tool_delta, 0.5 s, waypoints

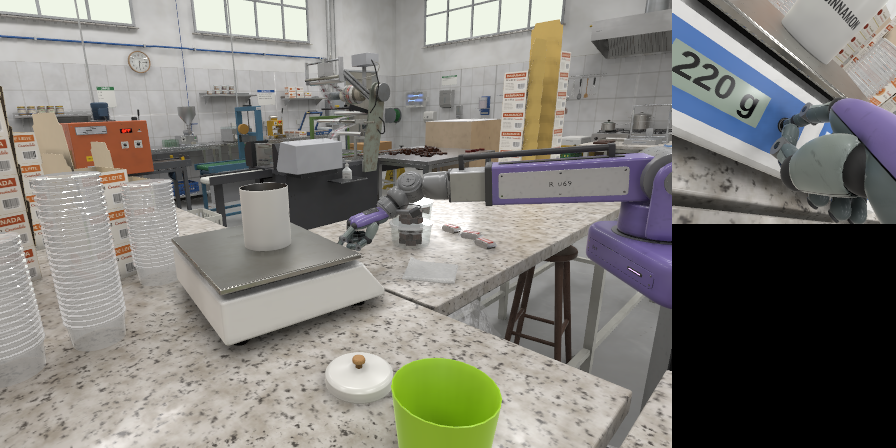R 39 362 1014, -27 96 -8, -92 -28 -26, 0, tips 33 78 94, 28 109 116, 6 29 74, -8 26 68, -19 29 65. Camera 1326, -1 26 96, 100 3 0

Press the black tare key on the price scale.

R482475420502500500500t500500500i501501499m500500500r500500500l501500500
